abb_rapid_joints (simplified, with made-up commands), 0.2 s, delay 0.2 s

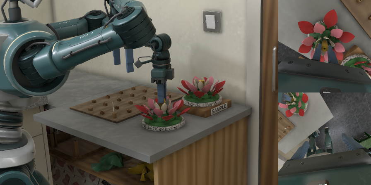R joints 116 45 -86 124 -62 98 -99, 321 -144 1148, 0 0 -100, 0 -100 0, 110. L joints 97 9 -107 71 -78 78 20, 517 14 961, -1 1 -100, 64 76 0, 21. Torso joints 426. Base. Camera -133 -1489 1472, 34 90 -28, 93 -37 -6
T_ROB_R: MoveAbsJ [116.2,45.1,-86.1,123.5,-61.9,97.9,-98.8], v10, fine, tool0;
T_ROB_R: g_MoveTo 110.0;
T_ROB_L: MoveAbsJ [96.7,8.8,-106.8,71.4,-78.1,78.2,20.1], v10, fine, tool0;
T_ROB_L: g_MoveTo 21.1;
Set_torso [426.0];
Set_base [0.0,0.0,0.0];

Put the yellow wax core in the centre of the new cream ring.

T_ROB_L: MoveAbsJ [95.6,8.7,-107.3,71.2,-78.8,77.2,20.1], v30, fine, tool0;
T_ROB_L: g_MoveTo 16.5;
